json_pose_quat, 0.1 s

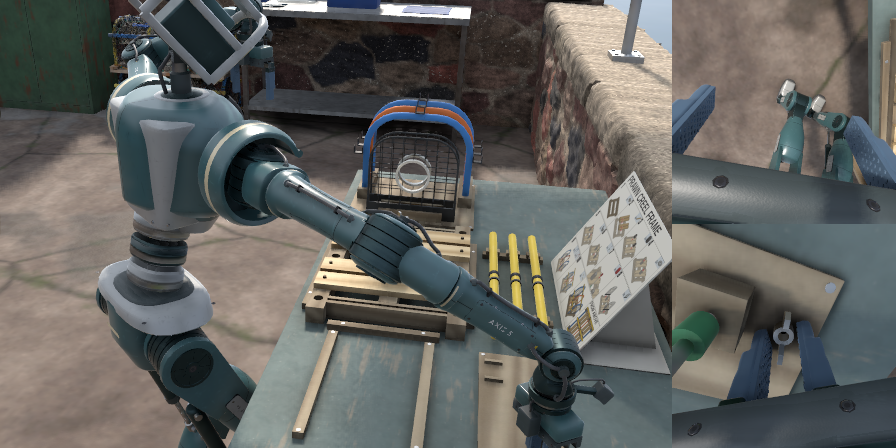R 253 -727 15, 1 0 -100, -28 -96 -1, 23. L 400 363 359, 0 -1 -100, 26 -97 1, 110. Base. Camera -523 -1183 826, 56 71 -43, 79 -61 2
{"right": {"position": [0.253, -0.727, 0.015], "rotation": [0.002, -0.990, 0.144, -0.004], "gripper": 0.023}, "left": {"position": [0.400, 0.363, 0.359], "rotation": [0.003, 0.991, 0.132, -0.001], "gripper": 0.110}, "base": [0.000, 0.000, 0.000]}

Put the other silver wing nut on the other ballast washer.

{"right": {"gripper": 0.000}}
